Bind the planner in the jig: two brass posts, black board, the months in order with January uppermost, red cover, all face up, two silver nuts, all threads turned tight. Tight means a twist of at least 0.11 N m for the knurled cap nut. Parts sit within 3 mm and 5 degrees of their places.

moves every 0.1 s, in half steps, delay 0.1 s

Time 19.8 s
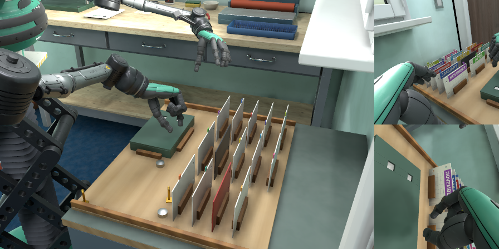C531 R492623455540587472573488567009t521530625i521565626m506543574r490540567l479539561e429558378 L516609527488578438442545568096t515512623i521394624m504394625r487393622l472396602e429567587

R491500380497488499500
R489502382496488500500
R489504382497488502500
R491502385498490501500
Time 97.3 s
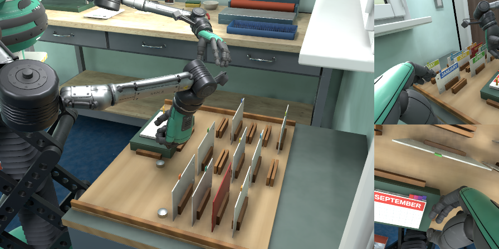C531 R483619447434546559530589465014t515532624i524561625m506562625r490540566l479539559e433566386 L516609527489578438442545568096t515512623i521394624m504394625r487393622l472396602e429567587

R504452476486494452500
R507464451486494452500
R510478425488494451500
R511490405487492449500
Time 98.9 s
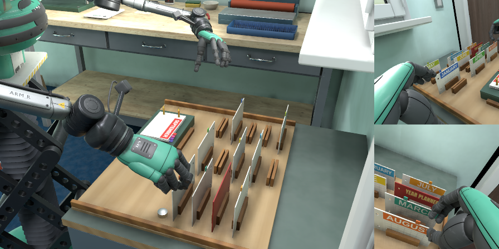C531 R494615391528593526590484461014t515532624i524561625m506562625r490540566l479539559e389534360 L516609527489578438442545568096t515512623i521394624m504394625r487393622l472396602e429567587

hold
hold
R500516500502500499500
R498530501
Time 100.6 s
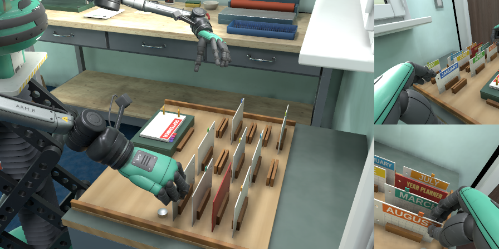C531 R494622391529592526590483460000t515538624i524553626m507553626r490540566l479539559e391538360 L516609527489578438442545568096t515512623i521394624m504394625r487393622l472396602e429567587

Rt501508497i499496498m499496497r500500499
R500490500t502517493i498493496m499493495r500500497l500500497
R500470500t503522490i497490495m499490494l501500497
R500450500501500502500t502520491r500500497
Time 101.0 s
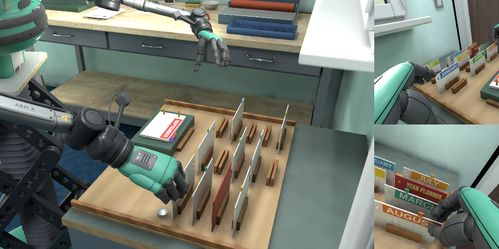C531 R494621391529592526590483460000t515540624i524552625m506552625r490540564l479539558e391537360 L516609527489578438442545568096t515512623i521394624m504394625r487393622l472396602e429567587

R501438502502500503500r500500497l501501498
R501424502504502510500l500500498
R502406503508502516500r500500497l500500498e477474501
R502418525511502529500r500501497l500500498e501494502
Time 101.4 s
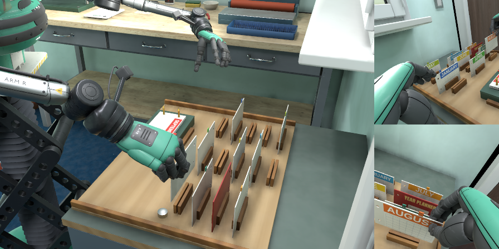C531 R494606391524593527590489459000t515540623i523552625m506552625r490540561l479540555e388531360 L516609527489578438442545568096t515512623i521394624m504394625r487393622l472396602e429567587

R499460555511504540500
R495500574512506549500r500501497l500501498
R498508579513506551500
R496512580513506551500
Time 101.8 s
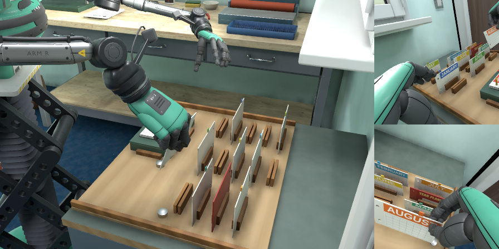C531 R493599404497593536587520456000t515540623i523552625m506552625r490541558l478540552e393536360 L516609527489578438442545568096t515512623i521394624m504394625r487393622l472396602e429567587

R495512579510506550500t502519492r500501499l500501499e592570534
R494514577510506550500e590558542
R494516577510506550500
R496522576510506550500r500502499
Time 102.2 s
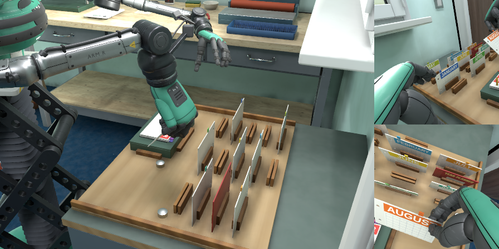C531 R491601421465582546571555456000t515540623i523552625m506552625r490542557l478542551e412551366 L516609527489578438442545568096t515512623i521394624m504394625r487393622l472396602e429567587

R496524576510506550500
R495526574510506550500
R493528575510506550500
R494528573508506547500
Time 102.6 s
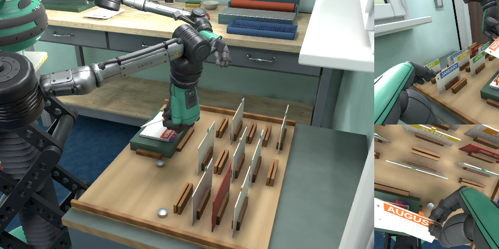C531 R489606438440559554543581459000t515540623i523552625m506552625r490543556l478542551e429561380 L516609527489578438442545568096t515512623i521394624m504394625r487393622l472396602e429567587

R494530565508504542500
R492526555509504537500e536516558
R493522545506504529500e529502546
R497516533504504521500e521498534
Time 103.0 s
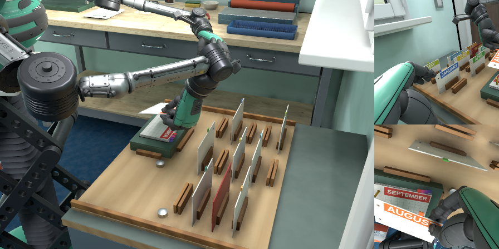C531 R487611452427534559515592464000t515540623i523552625m506552625r490543556l478542551e440566394 L516609527489578438442545568096t515512623i521394624m504394625r487393622l472396602e429567587

R499510522504502514500
R499506513503502508500
hold
hold
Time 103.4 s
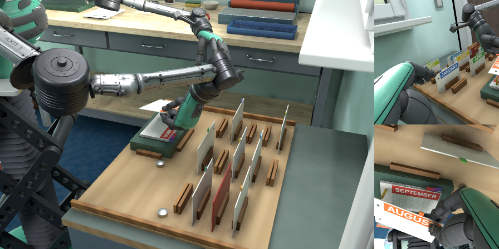C531 R487613457425526561505594466000t515540623i523552625m506552625r490543556l478542551e444567400 L516609527489578438442545568096t515512623i521394624m504394625r487393622l472396602e429567587

R499500498500500500500
hold
hold
R500506500503500498500
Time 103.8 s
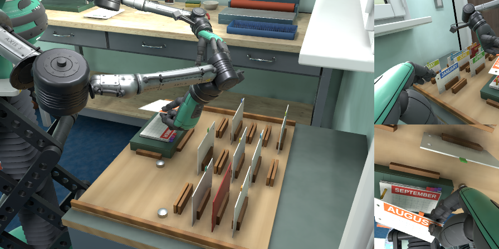C531 R487613456425526561505594466000t515540623i523552625m506552625r490543556l478542551e444567400 L516609527489578438442545568096t515512623i521394624m504394625r487393622l472396602e429567587

R498512501504498495500
R498514501504498495500
R500514500504498495500
R499512498
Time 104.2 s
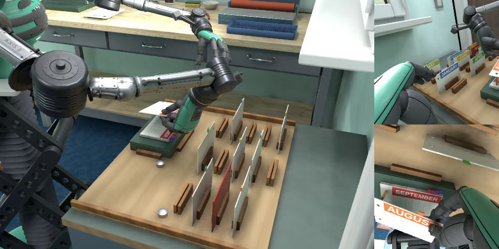C531 R487615457425526561508595469000t515540623i523552625m506552625r490543556l478542551e443568400 L516609527489578438442545568096t515512623i521394624m504394625r487393622l472396602e429567587

R500510500
R500510500
R498510501
R498514501
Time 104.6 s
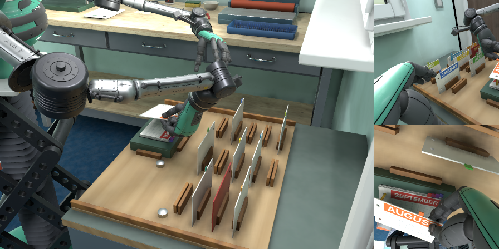C531 R487618456425527561509595470000t515540623i523552625m506552625r490543556l478542551e443569400 L516609527489578438442545568096t515512623i521394624m504394625r487393622l472396602e429567587

R500518500
R500522500
R500522500
R498514501
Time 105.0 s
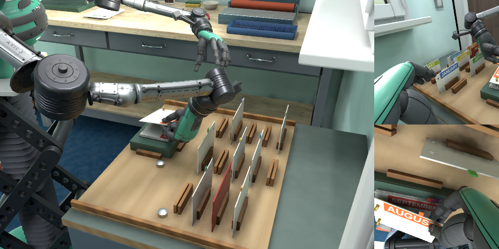C531 R487622457425526561509595470000t515540623i523552625m506552625r490543556l478542551e443570402 L516609527489578438442545568096t515512623i521394624m504394625r487393622l472396602e429567587

hold
R499500498
hold
Rt501514495i499492497m499493497
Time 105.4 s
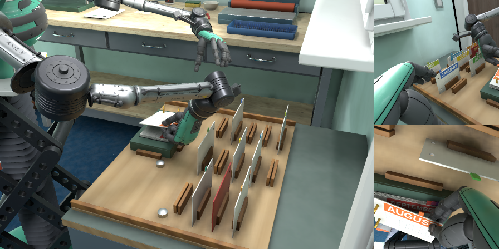C531 R486623457425527561509595470000t515540623i523552625m506552625r490543556l478542551e442571402 L516609527489578438442545568096t515512623i521394624m504394625r487393622l472396602e429567587

Rt500505498i500497499m500498499
Rt500499500i500501500m500501500
Rt500499500m500501500
Rt500499500i500502500m500502500
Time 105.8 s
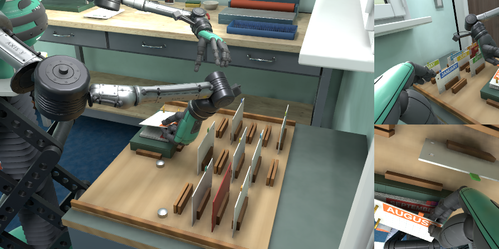C531 R486623456425527561509595470000t515538624i523553625m506553625r490543556l478542551e442571402 L516609527489578438442545568096t515512623i521394624m504394625r487393622l472396602e429567587

Rt500498500i500502500m500502500
Rt500495500i499506500m500507500r500499501l500499501
Rt500495500i500506500r500499502l500500503
Rr500498506l500499503
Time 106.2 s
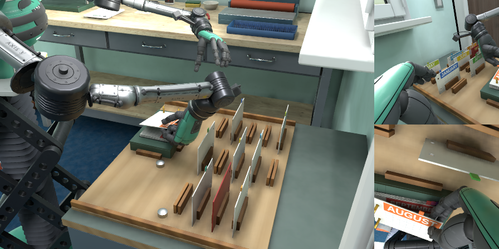C531 R486623456425527561509595470008t515535624i523558625m506558625r490543556l478541552e442571402 L516609527489578438442545568096t515512623i521394624m504394625r487393622l472396602e429567587

Ri501502500m500502500r500499504l501497504
Rr500499507l501498504
R500496500499500498500t500499501i500501500m500502501l500500503
R499494498500500496500m500502501r500499503l500501503
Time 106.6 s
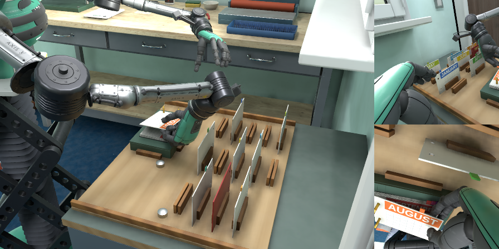C531 R486623456425527561509595469013t515533624i524561625m506560625r490541564l479539557e442571402 L516609527489578438442545568096t515512623i521394624m504394625r487393622l472396602e429567587

R499492498498500494500r500500501
R497492495498500494500
R492492484497500492500l501499501
R488496470496500490500
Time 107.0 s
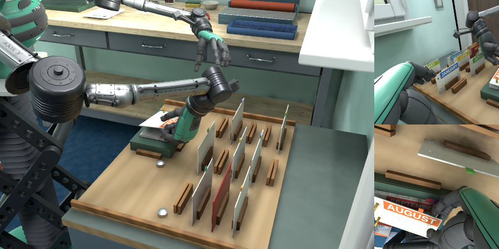C531 R486622455427531561513594468015t515532625i524562625m506562626r490540566l478540559e441570399 L516609527489578438442545568096t515512623i521394624m504394625r487393622l472396602e429567587

R487496464495500489500
R487490464496500486500
R492476476494498475500
R498460489492494465500
